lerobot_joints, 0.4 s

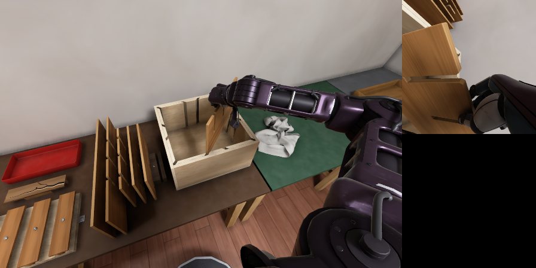R joints 72 71 -78 116 39 -55 10, 538 -298 346, 39 -47 -79, 79 61 3, 3, tips 13 31 104, 23 46 104, 4 47 105, -8 34 51, -17 32 46. Torso joints 826. Base. Head -24 49. Camera 122 -34 746, 60 -27 -76, -41 -91 0
{"j1.pos": 71.6, "j2.pos": 70.9, "j3.pos": -77.6, "j4.pos": 116.4, "j5.pos": 38.5, "j6.pos": -55.3, "j7.pos": 10.1, "grip.pos": 3, "thumb_x.pos": 12.9, "thumb_y.pos": 31.3, "thumb_z.pos": 104.1, "index_x.pos": 23.2, "index_y.pos": 45.9, "index_z.pos": 104.3, "middle_x.pos": 3.9, "middle_y.pos": 47.4, "middle_z.pos": 104.9, "ring_x.pos": -8.2, "ring_y.pos": 33.6, "ring_z.pos": 50.7, "little_x.pos": -17.0, "little_y.pos": 32.2, "little_z.pos": 45.8, "t1.pos": 825.9, "forward.pos": 0.0, "left.pos": 0.0, "turn_left.pos": 0.0, "pan.pos": -24.0, "tilt.pos": 49.0}

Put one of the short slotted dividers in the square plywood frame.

{"j1.pos": 69.9, "j2.pos": 70.7, "j3.pos": -78.1, "j4.pos": 114.3, "j5.pos": 38.6, "j6.pos": -52.6, "j7.pos": 10.1, "grip.pos": 0, "thumb_x.pos": 17.6, "thumb_y.pos": 65.9, "thumb_z.pos": 83.7, "index_x.pos": 16.0, "index_y.pos": 30.4, "index_z.pos": 96.3, "middle_x.pos": 4.2, "middle_y.pos": 30.6, "middle_z.pos": 94.8, "ring_x.pos": -8.4, "ring_y.pos": 33.9, "ring_z.pos": 51.0, "little_x.pos": -16.4, "little_y.pos": 32.0, "little_z.pos": 45.8, "t1.pos": 826.0, "forward.pos": -0.2, "left.pos": -0.1, "turn_left.pos": 0.0, "pan.pos": -23.9, "tilt.pos": 49.0}
